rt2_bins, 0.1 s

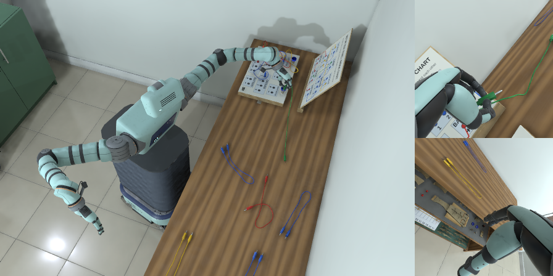R 244 -550 192, -1 -15 -99, 100 -1 -1, 81, tips 13 -10 103, 18 89 104, 3 90 105. L 490 607 156, 23 -9 -97, -97 2 -23, 1, tips 15 -30 91, 15 -48 92, 6 -38 53. Base. Camera 973 -719 1621, -35 46 -82, 80 60 -1

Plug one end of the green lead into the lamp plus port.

0 128 128 128 128 128 128 0 128 128 128 128 128 128 128 128 128 116 147 128 146 128 129 255 128 128 128 128 128 128 128 128 128 128 128 128
